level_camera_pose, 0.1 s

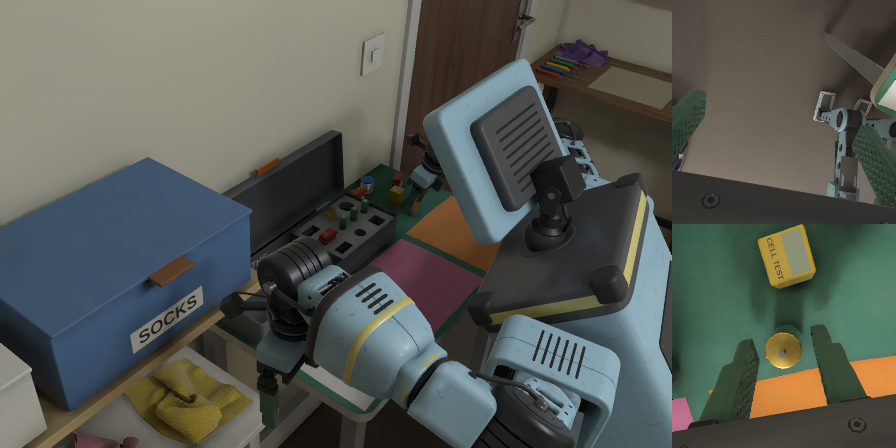R 246 925 1391, -24 95 18, 60 0 80, 40. L -20 734 624, 0 100 0, 44 0 90, 110. Base. Camera 966, 3 59 81, 100 -6 0
R562731598476595518560500580040 L495684406500600500544500590110 B500500500

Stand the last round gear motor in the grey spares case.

R562732598
